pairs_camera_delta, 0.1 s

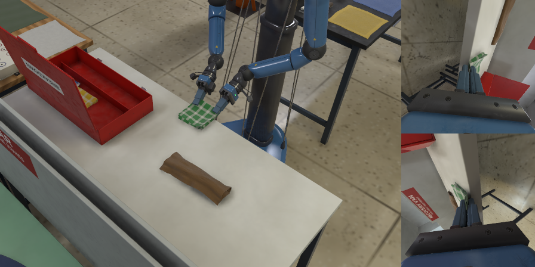R -18 -138 1918, -40 88 -26, 29 39 88, 7. L 71 -100 1886, -61 78 -14, -28 -38 -88, 6. Base. Camera 1305, 3 -69 -72

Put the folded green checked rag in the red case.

R: position x=+0 y=+0 z=+0 grip=-3 | L: grip=+28 | base forward=+0 left=+0 turn_left=+0.0
